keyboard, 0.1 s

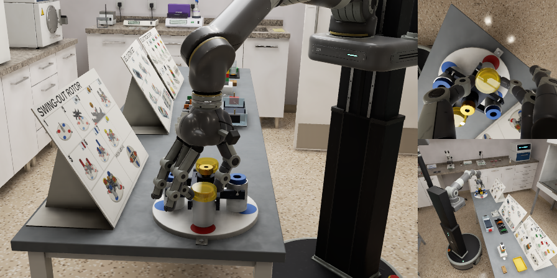R -1 420 875, -1 100 -1, -86 -1 -51, 46, tips 0 -35 175, 30 95 176, 0 35 177, -30 95 177. Base. Camera 519, 1 34 94, 100 -2 0

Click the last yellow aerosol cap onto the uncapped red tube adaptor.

> f2 w1 x15
